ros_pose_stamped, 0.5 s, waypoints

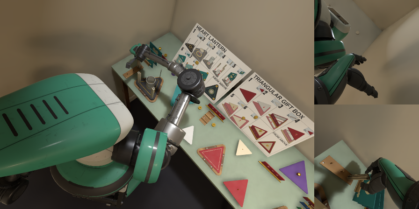R 621 2 104, 27 -20 -94, 58 81 -1, 17, tips 15 24 124, 15 70 125, 6 43 74, -9 41 66, -22 39 59. L 223 304 240, 53 65 54, 3 62 -78, 96, tips 15 12 123, 21 -106 124, 4 -106 125, -13 -107 122, -28 -104 102. Base. Camera -22 -181 945, 40 0 -92, 23 -97 10
right_pose: {position: {x: 0.6208, y: 0.0019, z: 0.1037}, orientation: {x: 0.301, y: 0.938, z: -0.057, w: 0.163}}
right_gripper: {position: 0.0171}
right_thumb: {thumb_x: 0.0149, thumb_y: 0.0243, thumb_z: 0.1244}
right_index: {index_x: 0.0151, index_y: 0.0697, index_z: 0.1253}
right_middle: {middle_x: 0.0059, middle_y: 0.0431, middle_z: 0.0741}
right_ring: {ring_x: -0.0095, ring_y: 0.0405, ring_z: 0.0660}
right_little: {little_x: -0.0217, little_y: 0.0395, little_z: 0.0593}
left_pose: {position: {x: 0.2229, y: 0.3045, z: 0.2400}, orientation: {x: -0.413, y: 0.243, z: -0.133, w: 0.867}}
left_gripper: {position: 0.0960}
left_thumb: {thumb_x: 0.0151, thumb_y: 0.0120, thumb_z: 0.1231}
left_index: {index_x: 0.0211, index_y: -0.1057, index_z: 0.1242}
left_middle: {middle_x: 0.0040, middle_y: -0.1063, middle_z: 0.1253}
left_ring: {ring_x: -0.0125, ring_y: -0.1069, ring_z: 0.1216}
left_little: {little_x: -0.0281, little_y: -0.1044, little_z: 0.1022}
base: {forward: 0.0000, left: 0.0000, turn_left: 0.000}

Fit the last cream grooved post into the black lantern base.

right_pose: {position: {x: 0.6211, y: 0.0014, z: 0.1036}, orientation: {x: 0.302, y: 0.938, z: -0.056, w: 0.164}}
right_gripper: {position: 0.0053}
right_thumb: {thumb_x: 0.0150, thumb_y: 0.0290, thumb_z: 0.1244}
right_index: {index_x: 0.0152, index_y: 0.0653, index_z: 0.1255}
right_middle: {middle_x: 0.0057, middle_y: 0.0436, middle_z: 0.0738}
right_ring: {ring_x: -0.0095, ring_y: 0.0405, ring_z: 0.0661}
right_little: {little_x: -0.0215, little_y: 0.0395, little_z: 0.0587}
left_pose: {position: {x: 0.2225, y: 0.3045, z: 0.2401}, orientation: {x: -0.413, y: 0.243, z: -0.133, w: 0.868}}
